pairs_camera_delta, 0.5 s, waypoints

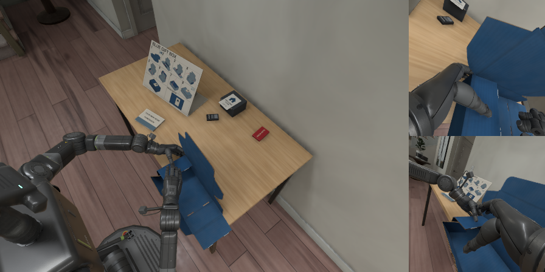R -165 200 1030, -21 0 98, 14 -99 3, 96, tips 15 -12 123, 21 106 124, 4 106 126, -13 107 122, -28 104 102. L -111 128 1144, 65 76 -6, -61 46 -65, 96, tips 18 13 122, 21 -99 126, 4 -106 126, -12 -105 122, -28 -104 102. Base. Camera 1091, -1 -56 -83

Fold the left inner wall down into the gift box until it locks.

R: position x=-38 y=-16 z=+45 rotation rx=+10.6 ry=+5.6 rz=+15.3 thumb thumb_x=+0 thumb_y=+1 thumb_z=+0 index index_x=+0 index_y=+1 index_z=+0 middle middle_x=+0 middle_y=+0 middle_z=+0 ring ring_x=+0 ring_y=+0 ring_z=+0 little little_x=+0 little_y=+0 little_z=+0 | L: position x=-2 y=+2 z=+2 rotation rx=+0.6 ry=+0.1 rz=-0.2 grip=-11 thumb thumb_x=-6 thumb_y=-5 thumb_z=+0 index index_x=+0 index_y=+3 index_z=+1 middle middle_x=+0 middle_y=+0 middle_z=+0 ring ring_x=-1 ring_y=-1 ring_z=+0 | base forward=+0 left=+0 turn_left=+0.0
